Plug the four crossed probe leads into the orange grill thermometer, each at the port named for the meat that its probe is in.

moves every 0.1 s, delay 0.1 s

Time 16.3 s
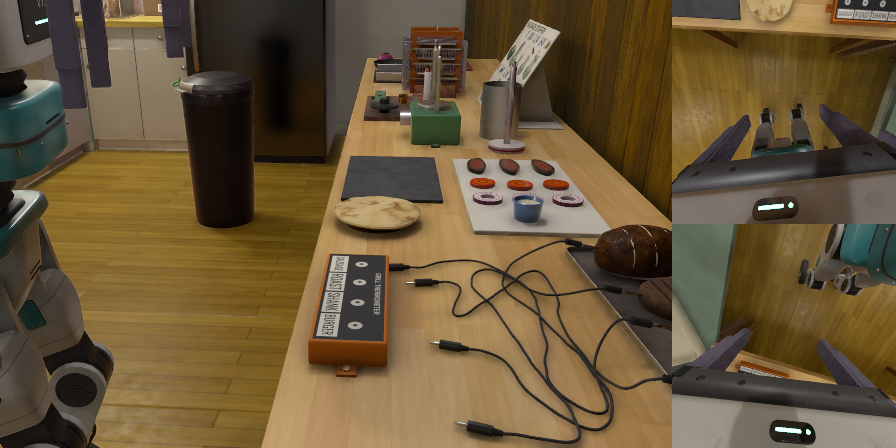C521 R426541452500600500488500599128e378491398 L439535523500600500512500401128e415477593

hold
B503500498
B512500492
B524500484
B535499476
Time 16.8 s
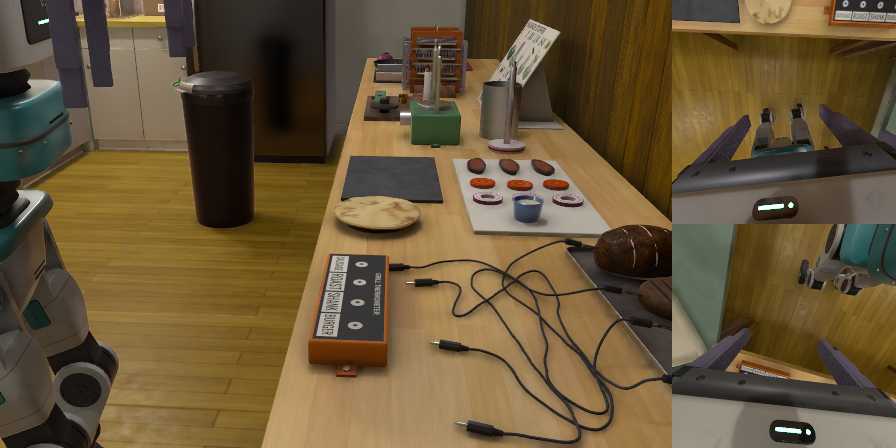C521 R428540451501600500489500599128e379491398 L441535521500600500510500401128e418477593

B545499469
B552498464
B558498460
R500500499 B562498458
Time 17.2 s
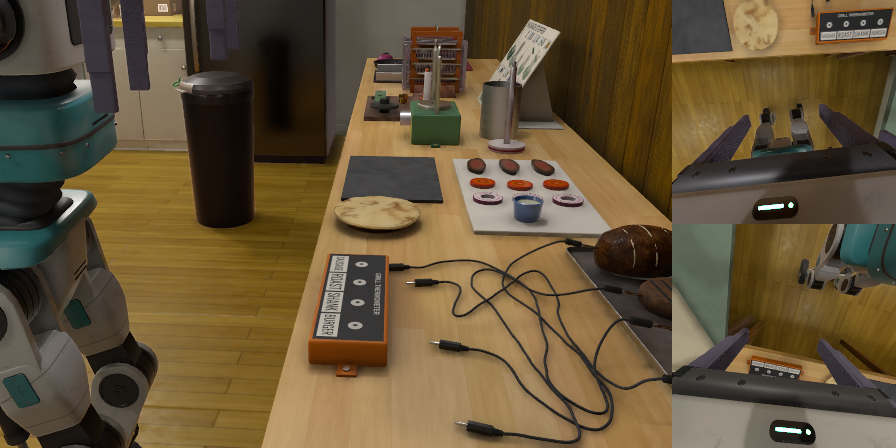C521 R441540445500600500499500600128e385491397 L462535513500600500501500400128e442477588

B564497456
L500500499 B564497456
B561498458
B556498462
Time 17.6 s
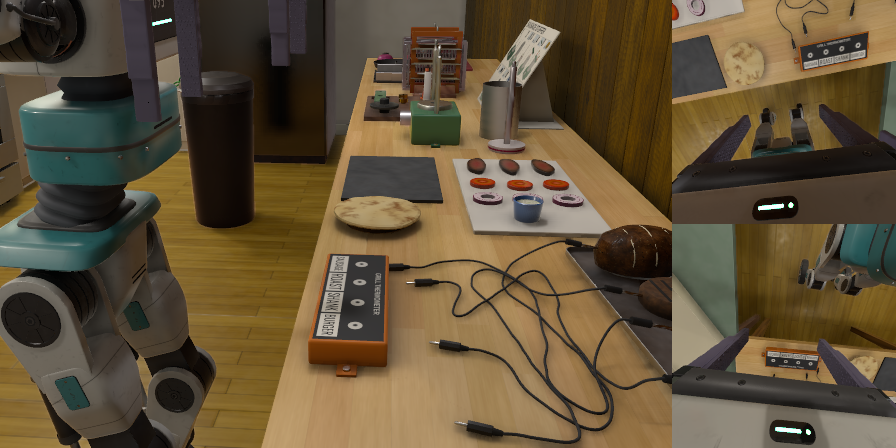C521 R458540434500600500513500599128e396491394 L487535499500600500487500401128e478477575

B549498466
R499500500 B540499472
B530499479
B519499487
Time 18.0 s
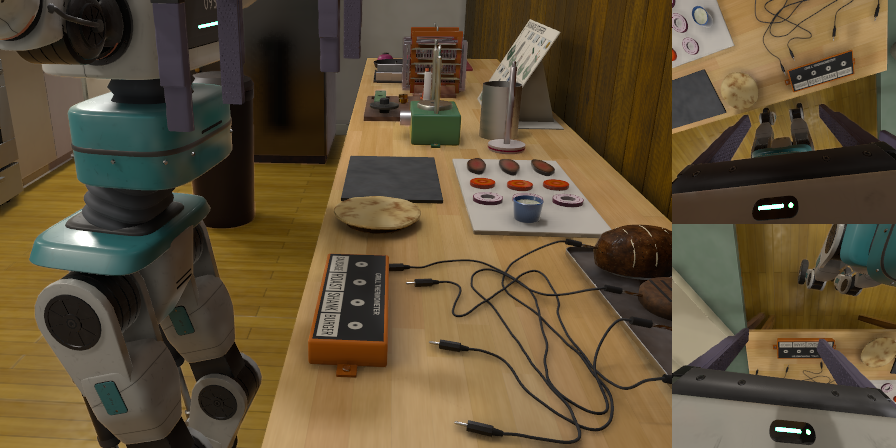C521 R469541425500600500522500597128e404491391 L505536486500600500477500403128e504477562

R499499501 L499499501 B508500494
hold
hold
R500500500
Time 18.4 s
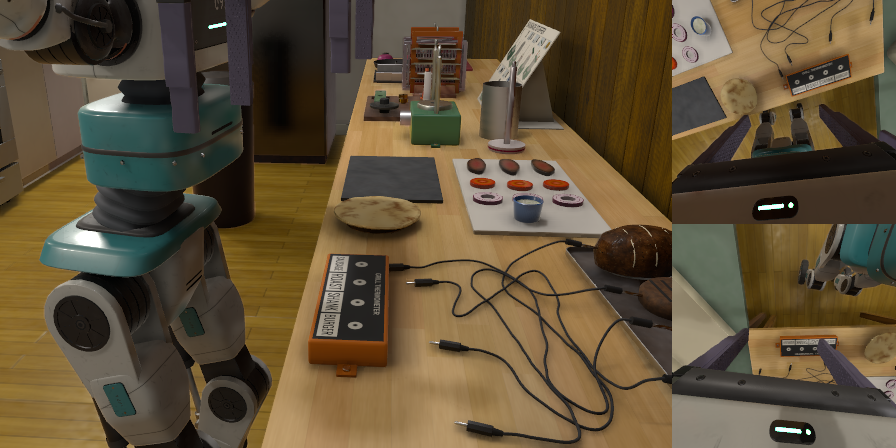C521 R470540424500600500524500597128e405491390 L507535485500600500476500403128e510477559

hold
hold
hold
R502507494499508497460
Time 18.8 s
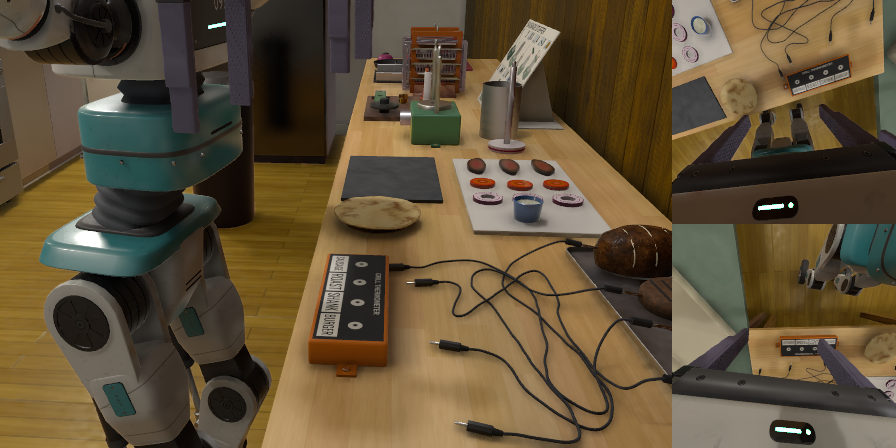C521 R470540423500600500524500597128e405491390 L507535485500600500476500403128e510477559

R504515487499517493460
R504520483500522491460
R505522482500526490460
R508525483501530490460
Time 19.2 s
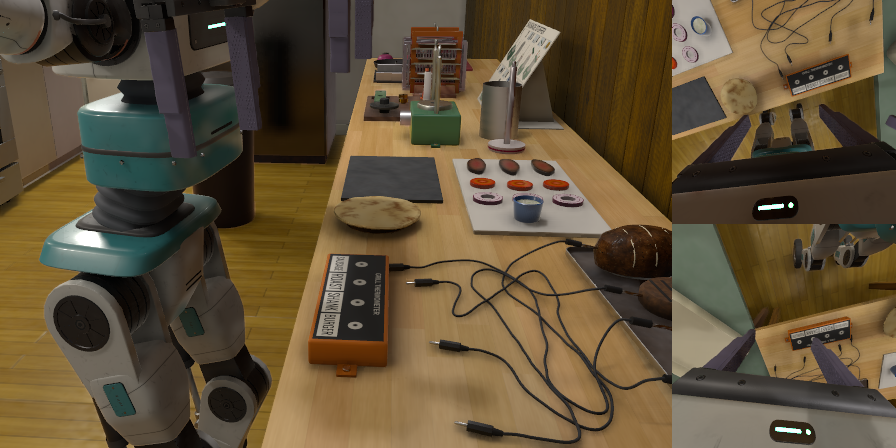C521 R472547418511599498549496587094e403503387 L507535484500600500476500403128e510477559

R510527485502532489460e509573498
R513528487503535489460e505562504
R516529489505538489466
R522529493507540490500
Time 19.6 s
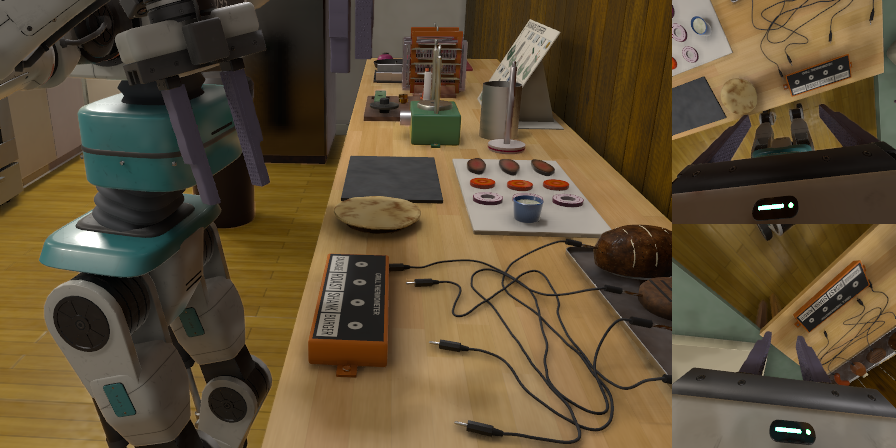C521 R477559411525596493584481551036e406534385 L507535484500600500476500403128e510477559

R526528497508540491500
R526523500507534493500
R524518503507527496500e505478493
R523515503507525496500e513488495
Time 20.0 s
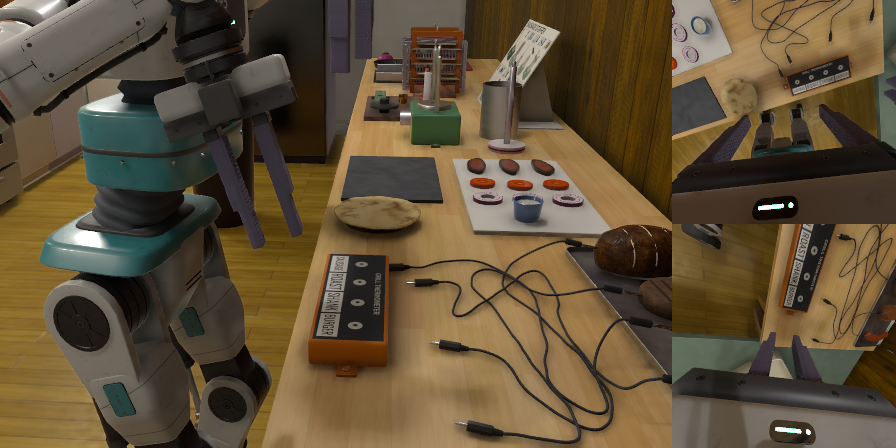C521 R488571411532594488595468497030e406540387 L507535484500600500476500403128e510477559

R525515503507526497500e530518501
R529517506508526498500
R532517508508527499500e545529509
R535519510509530500500e547518510
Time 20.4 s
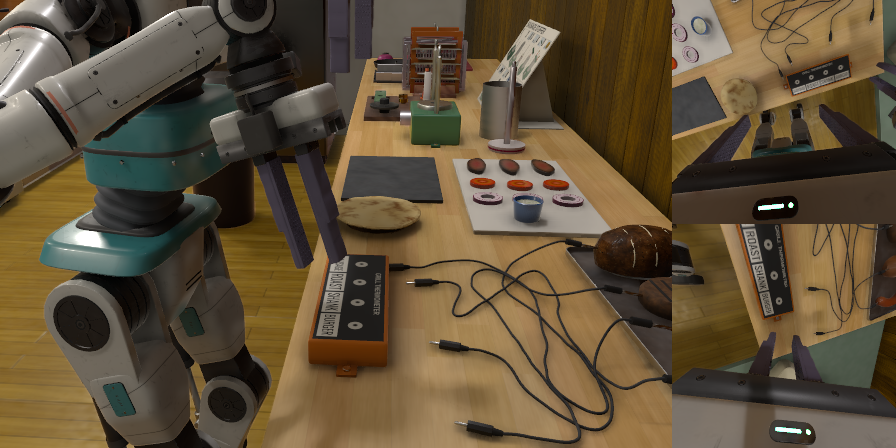C521 R500578413530595487584468457030e418544387 L507535484500600500476500403128e510477559

R542522512510536502500e555517515
R547524514510540505500
R546524515510540507500
R541524513510538508500
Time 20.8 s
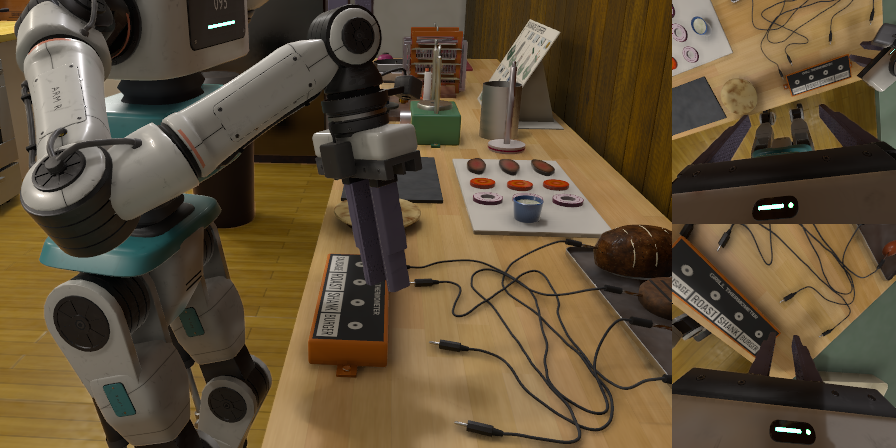C521 R519588419516598489549482415030e443553395 L507535484500600500476500403128e510477559

R534523510508536509500
R527522509507533510500
R519521507506530511500e530493521
R512520504505527510500e522486511
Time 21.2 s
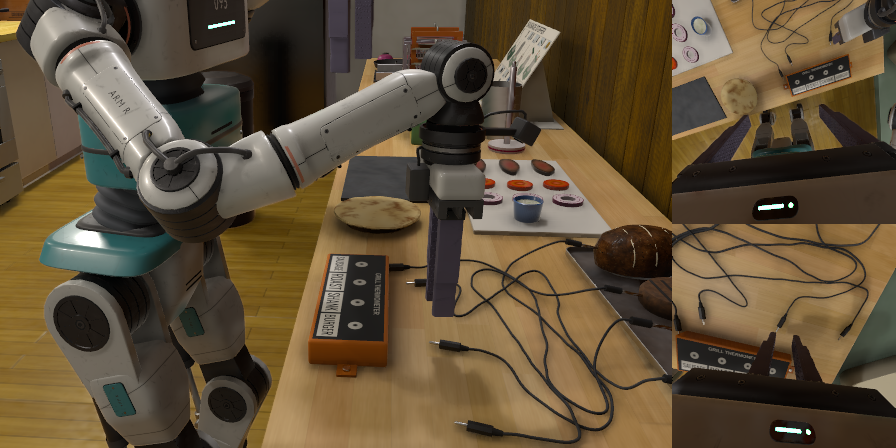C521 R533598424496600497500497400030e465556409 L507535484500600500476500403128e510477559

R507517501504523509500e516483505
R503512500503516507500e510488503
Re504495501
R500501500500502500500
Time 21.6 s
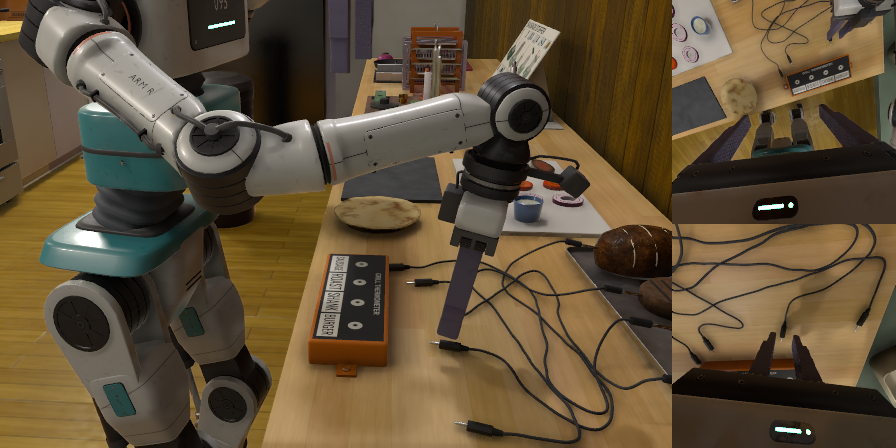C521 R535604425482598505471500404030e473550414 L507535484500600500476500403128e510477559

hold
hold
R502507500e499499499
R502514500e499498498
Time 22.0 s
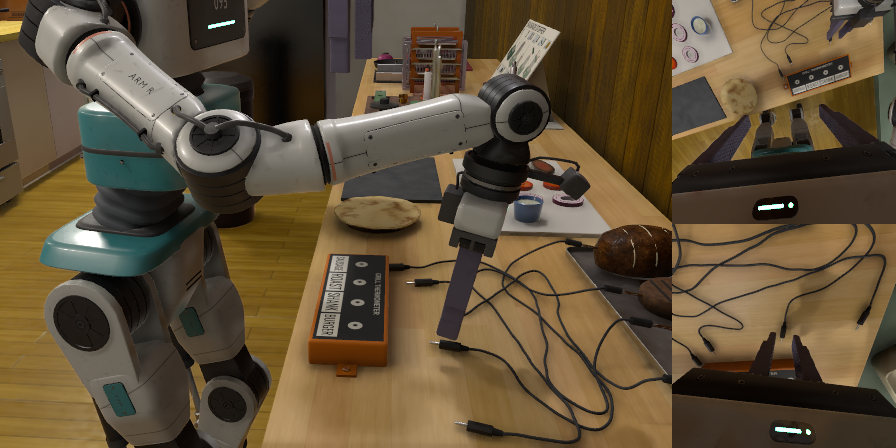C521 R536604425483598505471500404030e473550414 L507535484500600500476500403128e510477559

R501515500
R501513500
R501509501
R500505500
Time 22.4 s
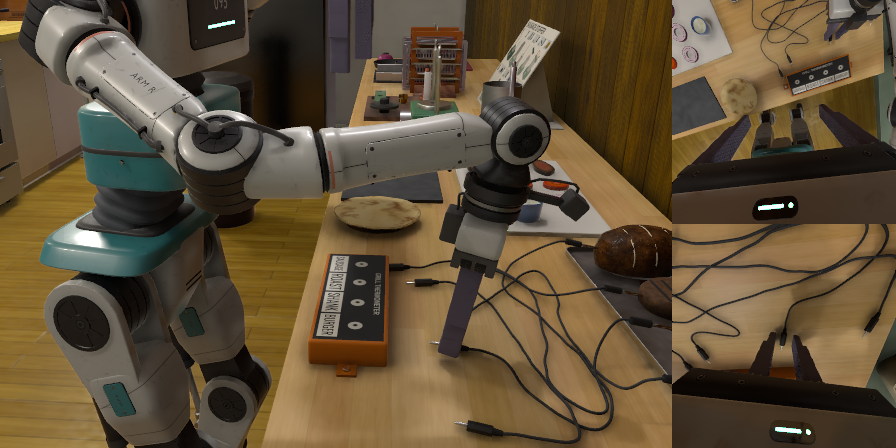C521 R536610425483598505471500404030e473550414 L507535484500600500476500403128e510477559

R500502500
hold
R500500500500500500470
hold
hold
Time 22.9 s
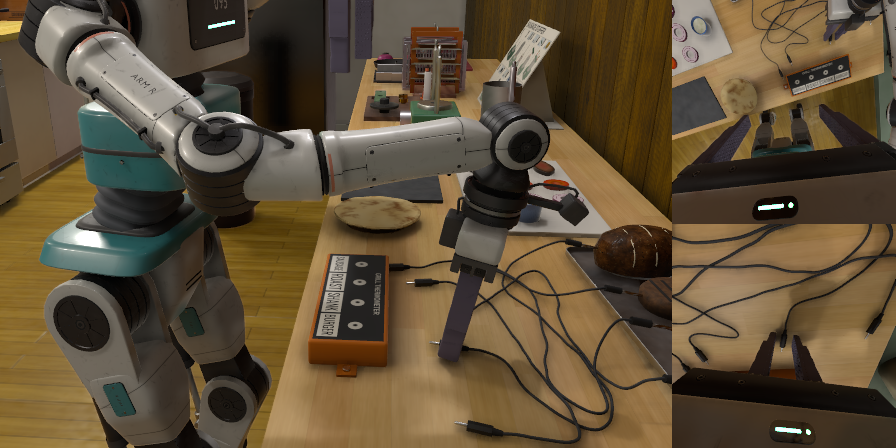C521 R536611425483598505471500404030e473550414 L507535484500600500476500403128e510477559

hold
hold
hold
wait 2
R499489502500497497500
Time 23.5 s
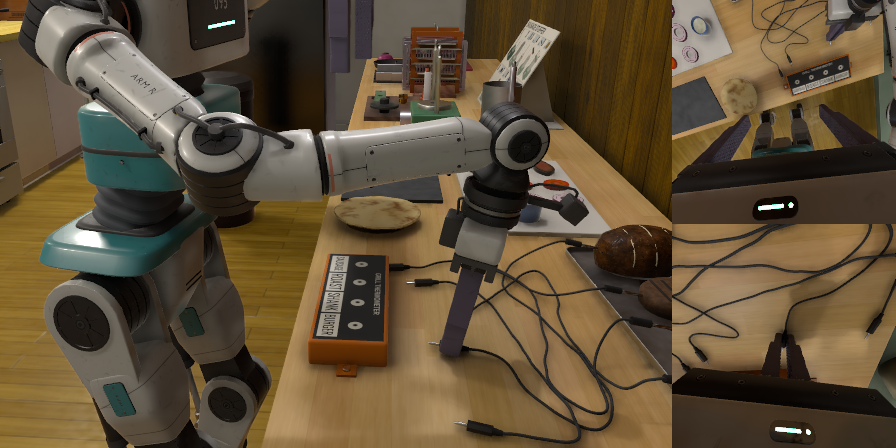C521 R536611425483598505471500404010e473550414 L507535484500600500476500403128e510477559

R497479503499493494500e489493484
R494476505498490492500e484491479
R493478508498488490500e481495480
R491480511499487489500
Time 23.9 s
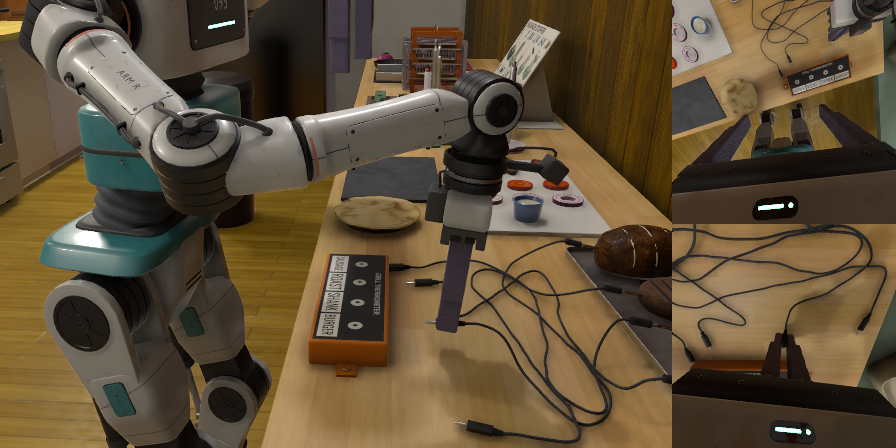C521 R534603427493600501482500402010e468548408 L507535484500600500476500403128e510477559

R490481512499487488500
R488482514500487488500
R487484515501488488500
R487486516501488487500
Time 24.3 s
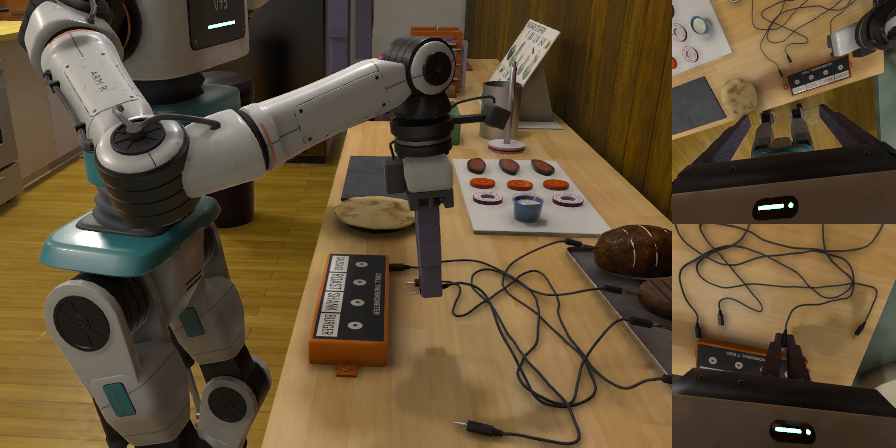C521 R530594432513599500502500400010e458548400 L507535484500600500476500403128e510477559

R486488517501488487500
R486490516502489486500
R486492516503490486500e465502488
R486493516504490486500e462501489
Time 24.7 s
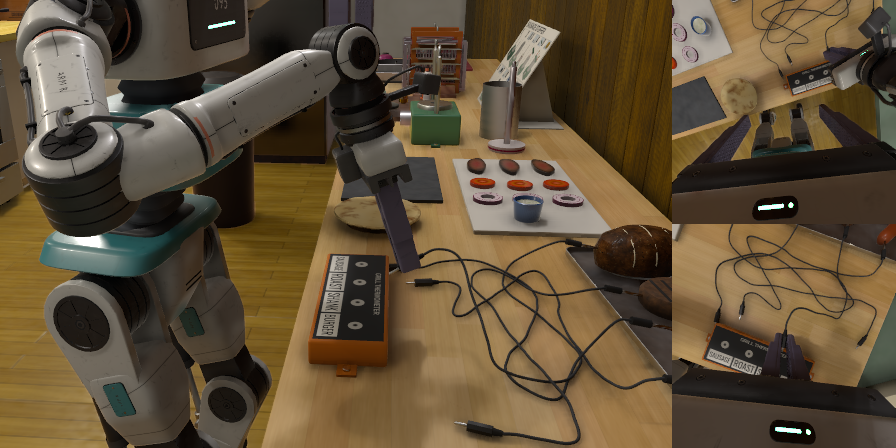C521 R523589439533594506519499402010e445548393 L507535485500600500476500403128e510477559

R487495516504490485500
R488497515505492485500
R488499514506493485500
R489500512506493484500
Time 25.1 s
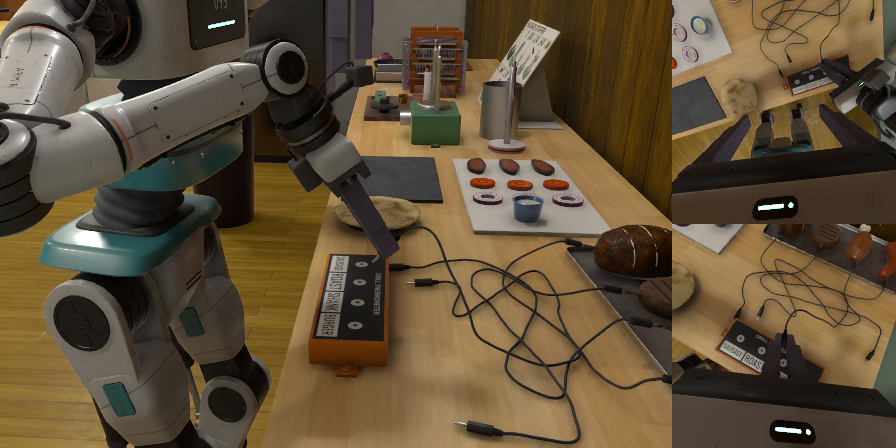C521 R517587446552583518532500405010e427546388 L507535484500600500476500403128e510477559

R491501511506494484500
R492502510507495484500
R493502509507496484500
R495501507505498488500
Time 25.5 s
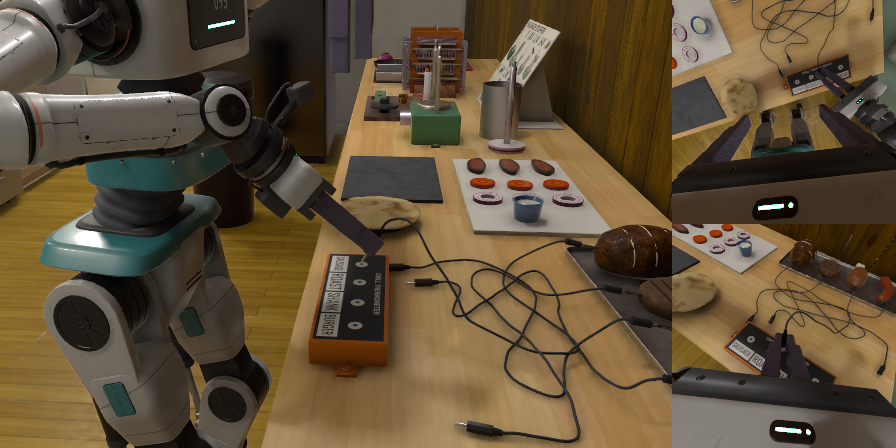C521 R513588450569566530540500408010e409534385 L507535484500600500476500403128e510477559

R498501505503499493500
R499501502502499496500
R499501501502500496500
R499502501502500496500
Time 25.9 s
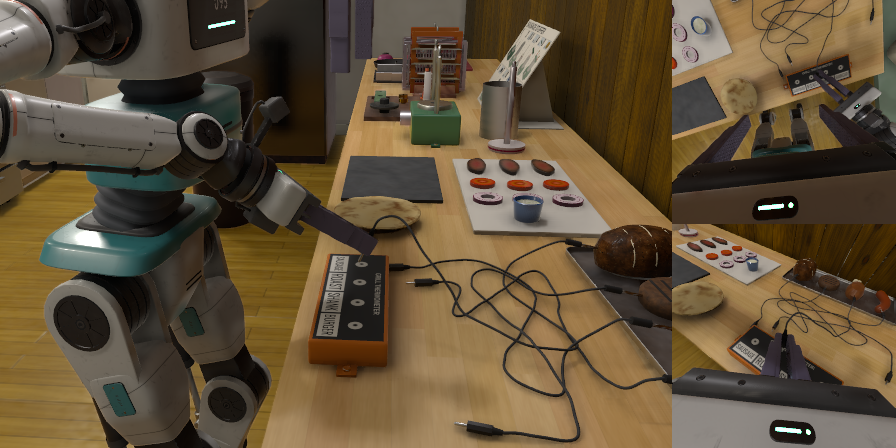C521 R512589452575557534542500409010e405528385 L507535484500600500476500403128e510477559

R499502504502499496500e496504501
R499501505502499496500e493511503
R499501502502500496500e488514504
R499502501503500494500
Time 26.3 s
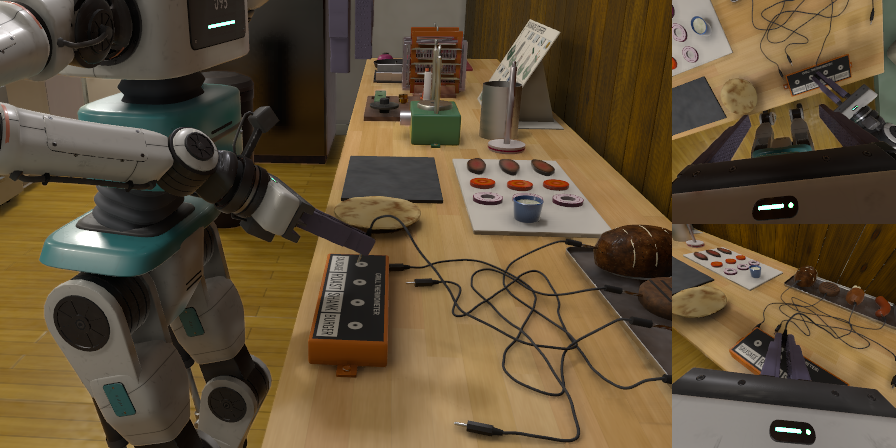C521 R511589454578551537542500409010e403529385 L507535484500600500476500403128e510477559

R498505502504501491500
R497506501505502488500
R497506501506503486500
R498507501506503485500
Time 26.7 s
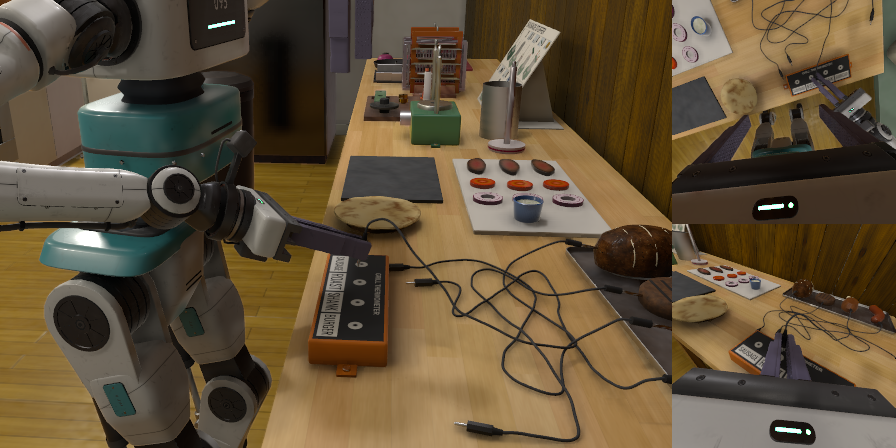C521 R510591454585537538541500409010e391545393 L507535484500600500476500403128e510477559

R499508502505504486500
R500507501504504489500
R500504501
R500502501501500499500
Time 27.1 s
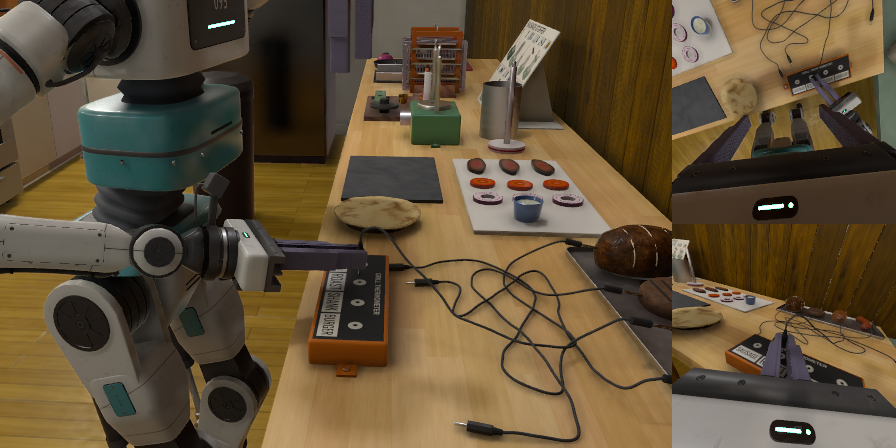C521 R510594454592517535535500406010e379561408 L507535485500600500476500403128e510477559

hold
R500500500
hold
R500502500
R500506500
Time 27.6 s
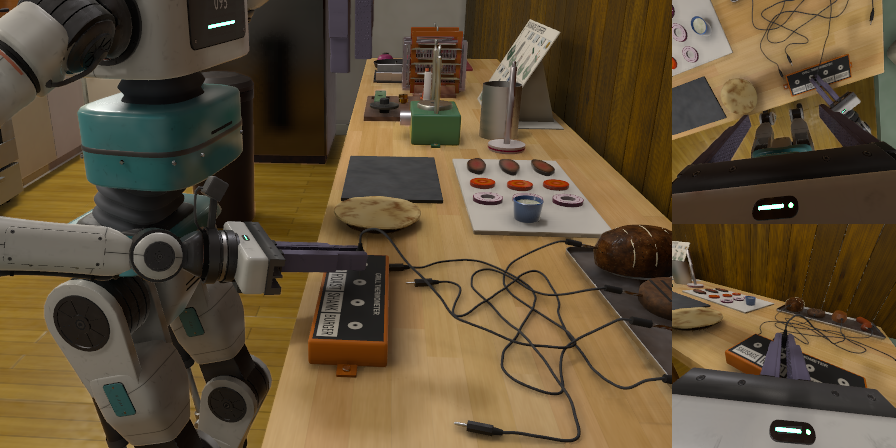C521 R510594454592517535535500407010e379562409 L507535484500600500476500403128e510477559

R500507500
R500507500
R500508499
R500509500e503501499
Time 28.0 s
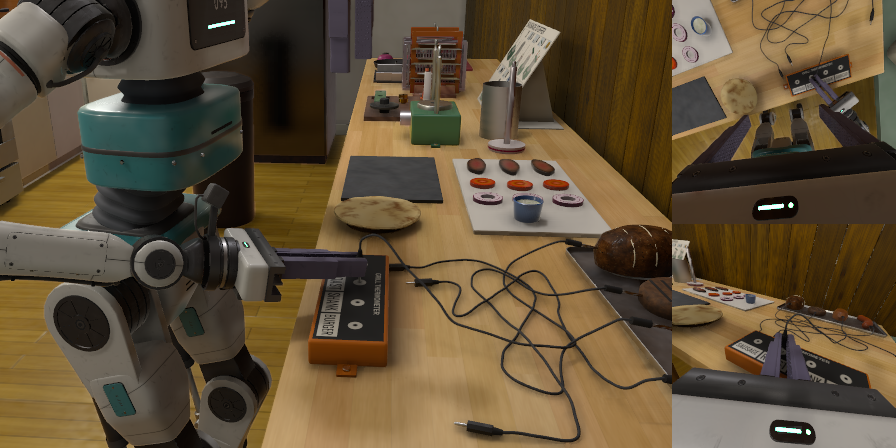C521 R510597454592517535536500407010e380563409 L507535484500600500476500403128e510477559

R500514500e504501498
R500518500499500504500
R500516500
hold
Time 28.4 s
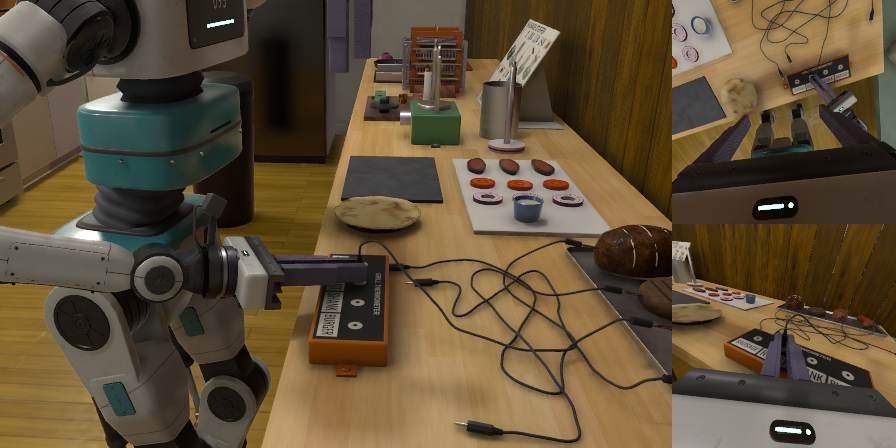C521 R510599454592515535536500407010e381563409 L507535485500600500476500403128e510477559

hold
R500521499498500506500
R500527499498500508500
R500527499
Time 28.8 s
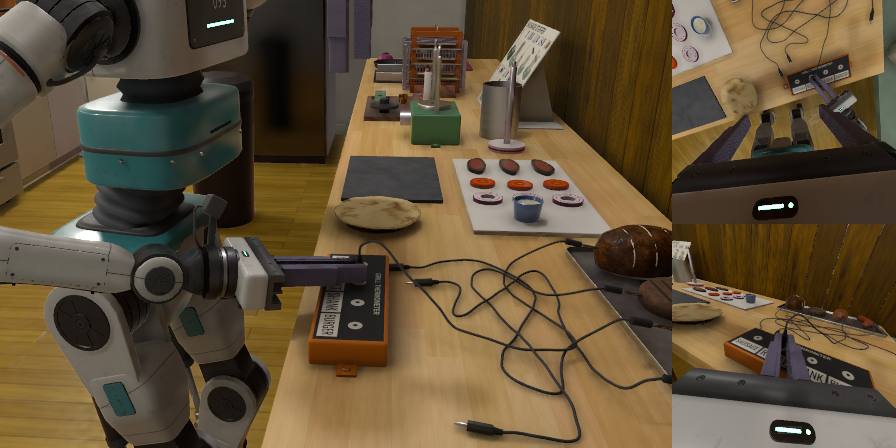C521 R510599454592515535536499407010e381563409 L506535485500600500476500403128e510477559

hold
hold
R500512499499501505500
R500502500500501502500e499497497
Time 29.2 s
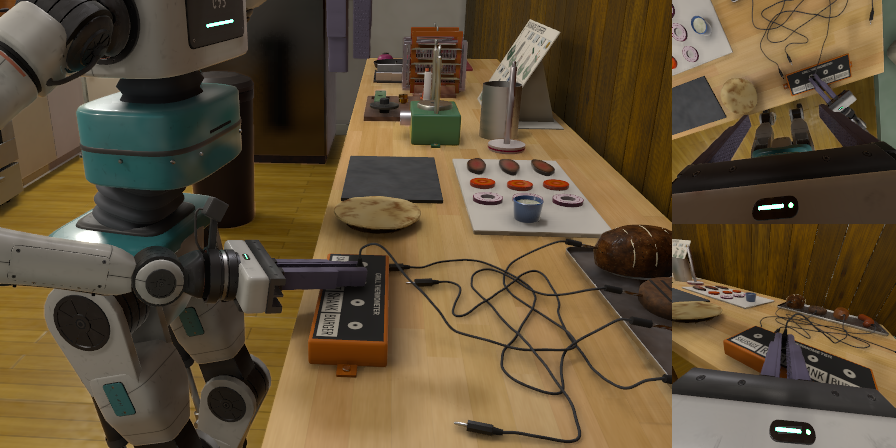C521 R510600455592515535536499407010e381563409 L506535485500600500476500403128e510477559

R500499500e501496496
Re501498498
hold
hold
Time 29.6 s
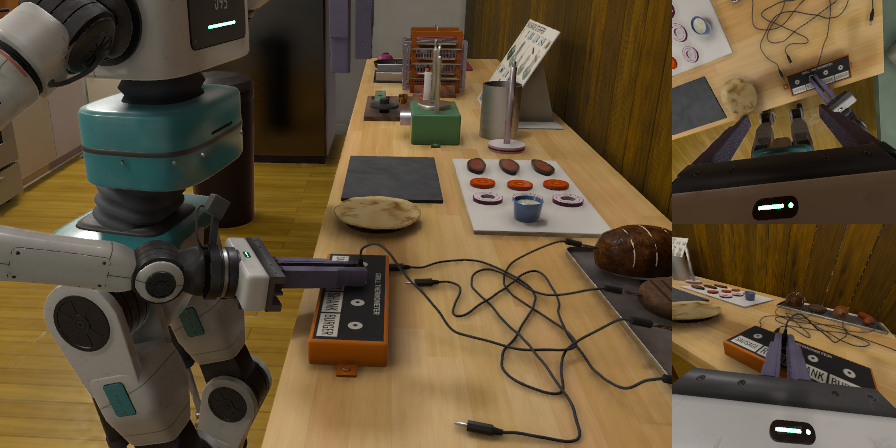C521 R510600454592517535535500406010e381563408 L507535484500600500476500403128e510477559

R500499500500500500520
hold
hold
hold
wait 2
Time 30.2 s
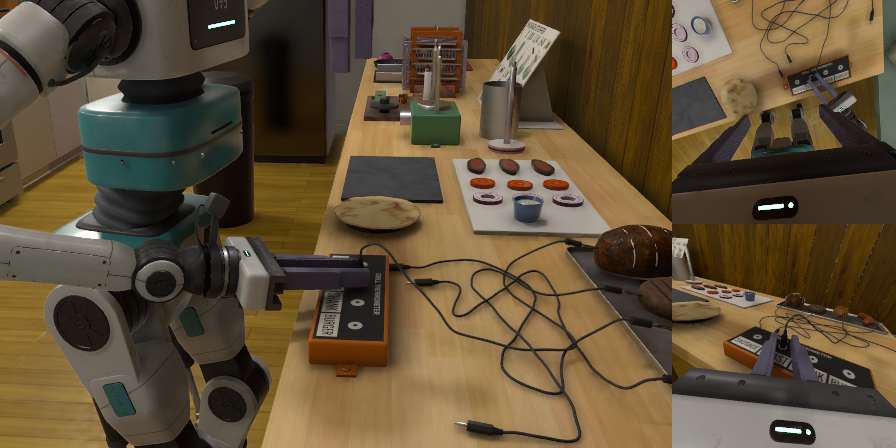C521 R510599454592517535535500406030e381563408 L507535484500600500476500403128e510477559

hold
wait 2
R496495497499500503500
R492490495497499508500
R493488494496499513500
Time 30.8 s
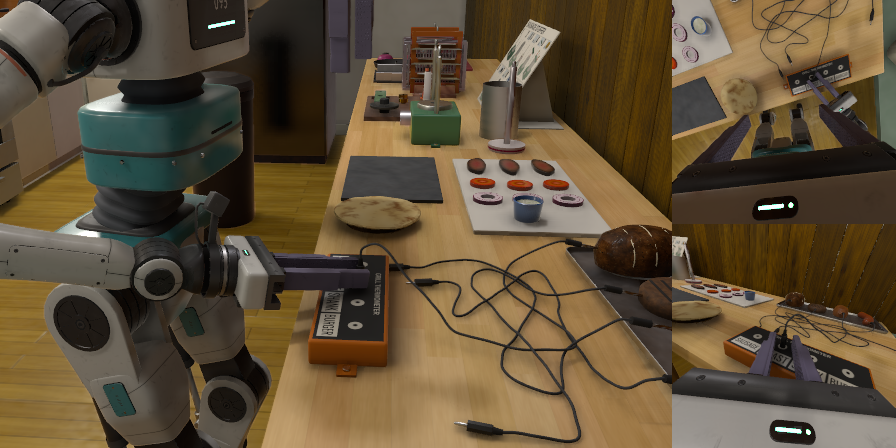C521 R510599454592519534535500406030e380561408 L507535484500600500476500403128e510477559

R496487491495500515500
R500486487494501516500
R504486483493502517500
R507487478494503517500
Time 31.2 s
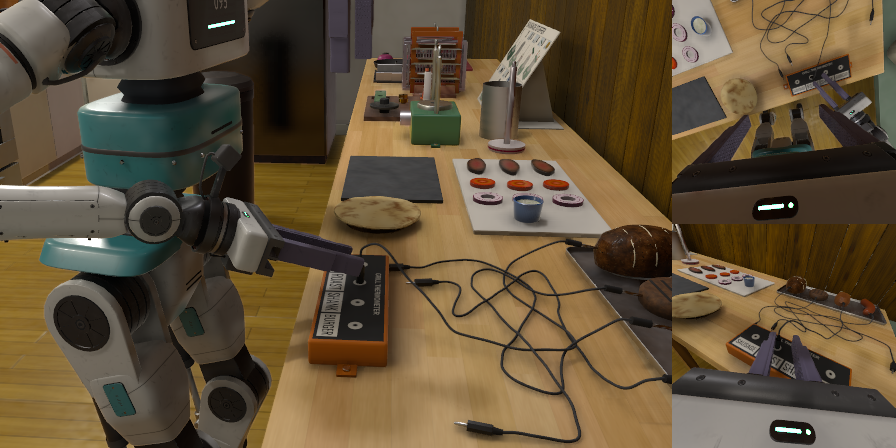C521 R508593450585541532535500406030e380555404 L507535485500600500476500403128e510477559

R510488474494504517500
R513490471495505516500
R514492469495506515500
R514494468496506513500
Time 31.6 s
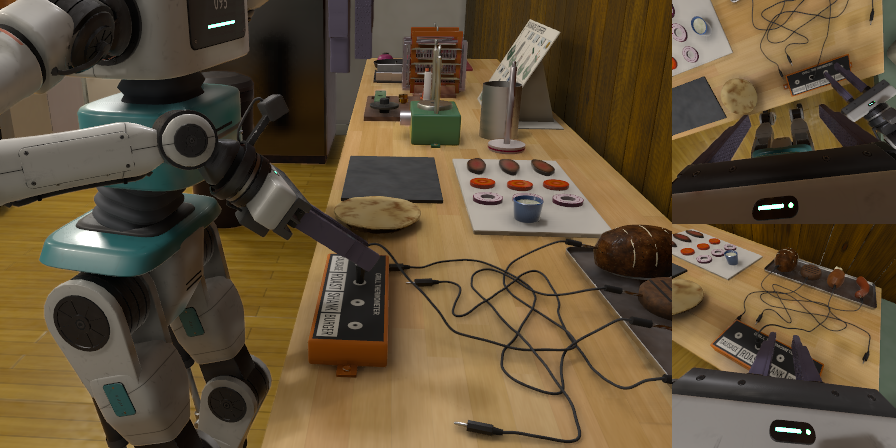C521 R512587439573564523530500405030e394547392 L507535484500600500476500403128e510477559

R513495468497506512500e528491490
R513496470497505511500e528511498
R516497468497506511500
R519499463497507513500
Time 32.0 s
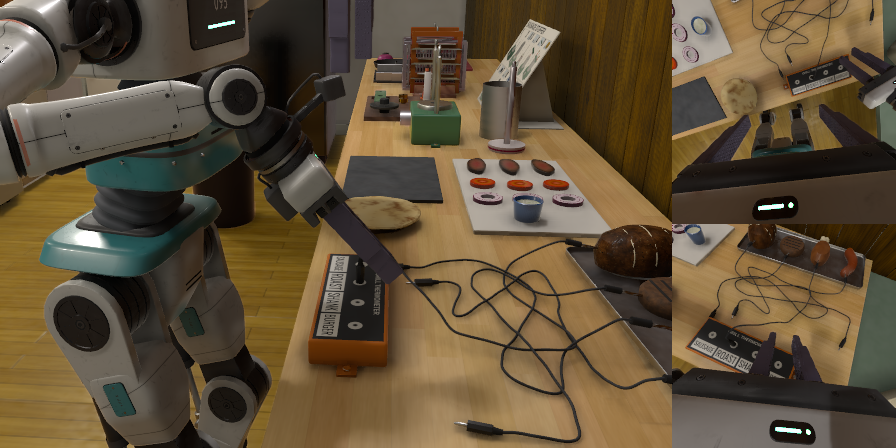C521 R518586425561578514522500402030e408542387 L507535484500600500476500403128e510477559

R520502461498508515500
R520503460498509515500
R519506461498510515500
R518509463498511514500
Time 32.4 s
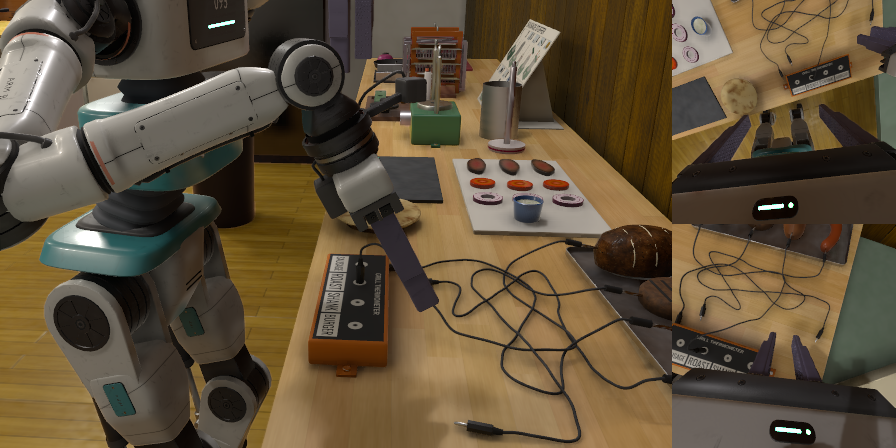C521 R527586409543590505510501400030e428550390 L507535484500600500476500403128e510477559

R517511466499511514500
R515513470500512514500
R512515475500512513500
R510517480500512512500
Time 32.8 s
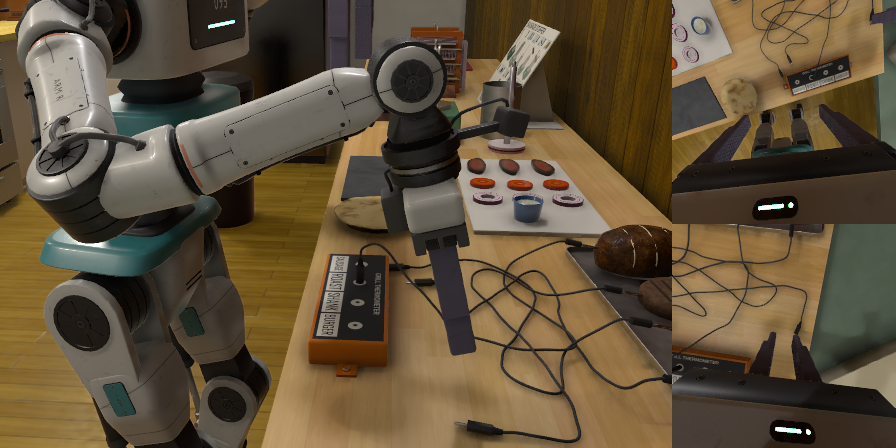C521 R534591394521598500493501400030e448549395 L507535484500600500476500403128e510477559

R507518484501513512500
R505519489502513512500
R503519493502512510500
R502518496501509508500
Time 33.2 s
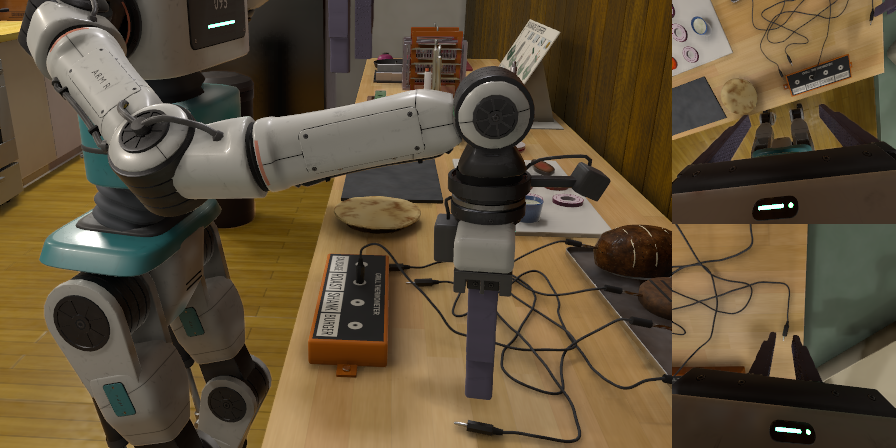C521 R537599387501600501475501403030e464545402 L507535484500600500476500403128e510477559

R501512498501506505500
hold
R500501499
hold
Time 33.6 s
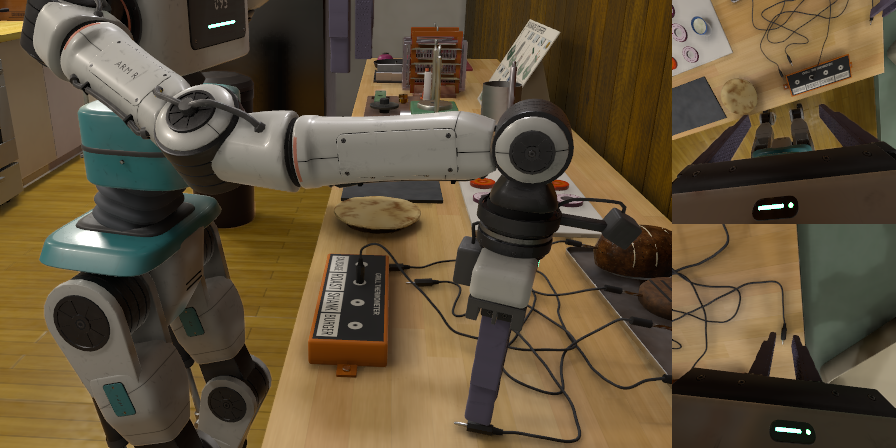C521 R538604387493600503466501406030e471542408 L507535485500600500476500403128e510477559

hold
R500505500500499500500
R501513500500497500500
R501516501500496500500
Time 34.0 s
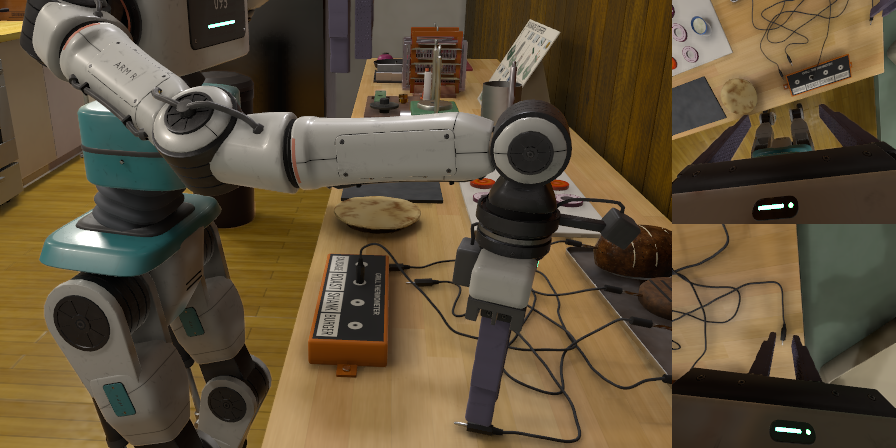C521 R538605386493600503466500406030e471543407 L507535485500600500476500403128e510477559

R501514501499496500500
R500510500499497500500
R500505500
R500502500
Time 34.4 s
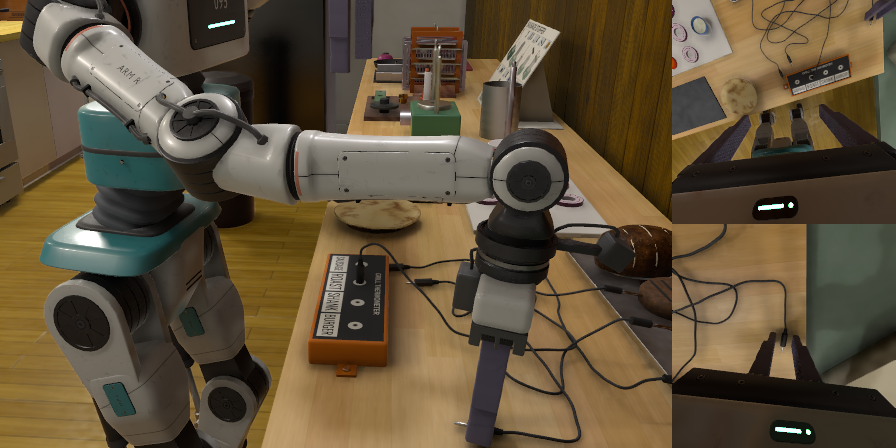C521 R538611387493600502472500404030e471545409 L507535484500600500476500403128e510477559

hold
R500500499501500500470
hold
hold
